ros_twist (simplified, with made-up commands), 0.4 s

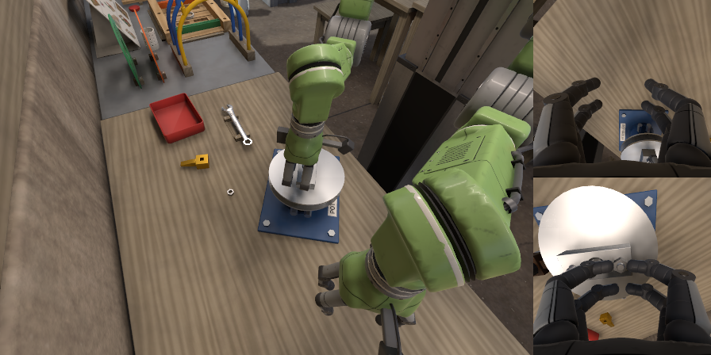R 395 50 934, 0 0 -100, 69 72 0, 15, tips 19 -18 130, 18 14 131, -18 12 131, -18 -12 131. L 469 317 976, 0 0 -100, 78 -63 0, 62, tips 18 39 147, 18 -39 146, -18 -39 146, -18 39 146. Base. Camera 631 332 1416, -29 -52 -80, -88 48 0

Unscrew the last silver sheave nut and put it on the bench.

right_twist: {linear: {x: 0.000, y: 0.000, z: 0.000}, angular: {x: 0.00, y: 0.00, z: 0.00}}
right_gripper: {position: 0.017}
right_thumb: {thumb_x: 0.000, thumb_y: 0.000, thumb_z: 0.000}
right_index: {index_x: 0.000, index_y: 0.011, index_z: -0.002}
right_middle: {middle_x: 0.000, middle_y: -0.014, middle_z: -0.002}
right_ring: {ring_x: 0.000, ring_y: 0.015, ring_z: 0.000}
left_twist: {linear: {x: 0.000, y: 0.000, z: 0.000}, angular: {x: 0.00, y: 0.00, z: 0.00}}
left_gripper: {position: 0.062}
left_thumb: {thumb_x: 0.000, thumb_y: 0.000, thumb_z: 0.000}
left_index: {index_x: 0.000, index_y: 0.000, index_z: 0.000}
left_middle: {middle_x: 0.000, middle_y: 0.000, middle_z: 0.000}
left_ring: {ring_x: 0.000, ring_y: 0.000, ring_z: 0.000}
cmd_vel: {linear: {x: 0.000, y: 0.000}, angular: {z: 0.000}}
